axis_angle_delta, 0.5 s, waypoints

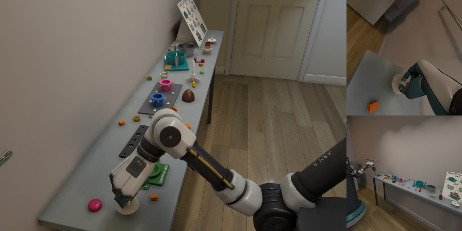R 552 -134 850, 31 -12 -94, 36 93 0, 1, tips 15 36 124, 16 60 125, 6 44 68, -10 40 59, -21 39 54. Base. Camera 341 290 1403, 18 -82 -55, -98 -21 0

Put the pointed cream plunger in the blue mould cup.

position: 0.6 -2.8 3.8; rotation: 0.02 0.02 -1.00 3.2; gripper: 0.0; thumb: 0.1 1.0 -0.3; index: 0.1 -0.9 -0.3; middle: 0.0 0.0 -0.4; ring: -0.1 0.2 -0.3; little: 0.0 0.1 -0.2
base: 0.0 0.0 0.0
